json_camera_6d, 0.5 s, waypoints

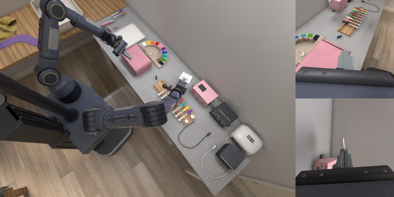R 248 -125 986, 48 -64 60, 18 -60 -78, 0. L -127 -296 1050, 69 58 43, -49 82 -30, 0. Base. Camera 1063, 0 -34 -94
{"right": {"position": [0.248, -0.125, 0.986], "rotation": [-0.859, -0.481, 0.175, 0.176, -0.598, -0.782], "gripper": 0.000}, "left": {"position": [-0.127, -0.296, 1.050], "rotation": [0.529, 0.002, -0.849, -0.492, 0.816, -0.304], "gripper": 0.000}, "base": [0.000, 0.000, 0.000]}

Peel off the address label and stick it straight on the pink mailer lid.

{"right": {"position": [0.251, -0.122, 0.986], "rotation": [-0.863, -0.476, 0.169, 0.176, -0.598, -0.782], "gripper": 0.000}, "left": {"position": [-0.125, -0.294, 1.049], "rotation": [0.531, 0.005, -0.847, -0.492, 0.816, -0.304], "gripper": 0.004}, "base": [0.000, 0.001, 0.002]}
